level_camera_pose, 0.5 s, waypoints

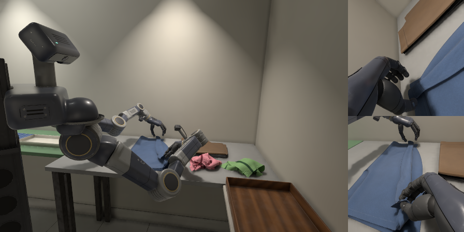R -30 421 963, -69 72 3, 5 0 100, 0, tips 15 44 122, 23 58 126, 4 57 126, -12 50 122, -28 52 109. L -106 427 1362, 14 98 17, -99 14 0, 50, tips 15 -16 124, 21 -80 125, 4 -81 125, -13 -82 122, -27 -83 110. Base. Camera 1259, 0 21 98, 100 -2 0
R492605491431572503505500600000t500500500i500500500m500500500r500500500l500500500 L473607591514598517401514500050t500500500i500500500m500500500r500500500l500500500 B500500500

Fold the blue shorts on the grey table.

Rt505530484i496479490m501488495l500501500 L472613591513598514401513501047t500501500i500501500m500502500r500502500l500502500
